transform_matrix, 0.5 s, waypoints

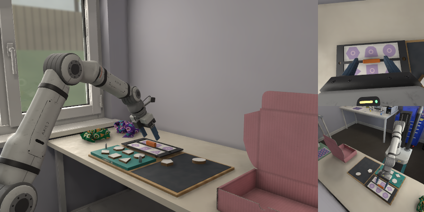R 728 83 75, 48 -7 -88, -12 -99 1, 76. Camera -224 -756 417, 76 63 -16, 64 -77 -1
matrix: 0.871 -0.117 0.477 0.728 -0.097 -0.993 -0.067 0.083 0.482 0.012 -0.876 0.075; gripper: 0.076

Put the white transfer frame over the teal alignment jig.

matrix: 0.870 -0.129 0.476 0.727 -0.108 -0.992 -0.072 0.082 0.481 0.012 -0.876 0.044
